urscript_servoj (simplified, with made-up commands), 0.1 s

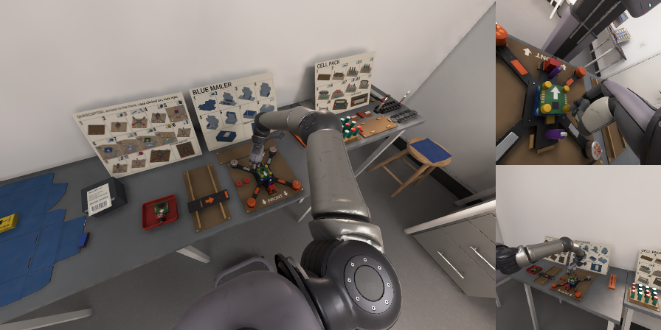R joints 100 31 32 59 -21 -81 -142, 483 -222 60, 0 0 -100, -76 65 0, 0, tips 18 37 67, 14 40 104, 5 36 62, -9 33 56. Torso joints 813. Base. Head -22 55. Camera 118 -29 665, 53 -21 -82, -38 -93 0
servoj([1.7503, 0.5388, 0.5533, 1.0261, -0.3618, -1.4124, -2.4801])
rq_move(255)
set_thumb([0.018, 0.037, 0.067])
set_index([0.014, 0.040, 0.104])
set_middle([0.005, 0.036, 0.062])
set_ring([-0.009, 0.033, 0.056])
set_torso([0.813])
set_base([0.000, 0.000, 0.0000])
set_head([-0.3847, 0.9613])

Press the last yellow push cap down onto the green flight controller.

servoj([1.7078, 0.5231, 0.5603, 0.9797, -0.3558, -1.4130, -2.4981])
set_thumb([0.018, 0.037, 0.068])
set_index([0.014, 0.039, 0.105])
set_ring([-0.009, 0.034, 0.056])
set_base([0.000, 0.000, -0.0001])
